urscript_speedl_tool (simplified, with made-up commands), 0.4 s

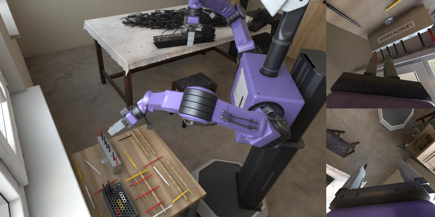R 161 453 1064, 0 100 0, -16 0 -99, 94. L -183 689 642, -78 55 -30, 3 -44 -90, 22. Camera 789, 3 65 76, 100 -4 0

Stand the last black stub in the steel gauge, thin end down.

right: speedl(in_tool([0.000, 0.000, 0.000, 0.00, 0.00, 0.00]), a=5)
right: rq_move(0)
left: speedl(in_tool([0.022, -0.041, -0.040, 0.30, 0.24, 1.69]), a=5)
left: rq_move(195)
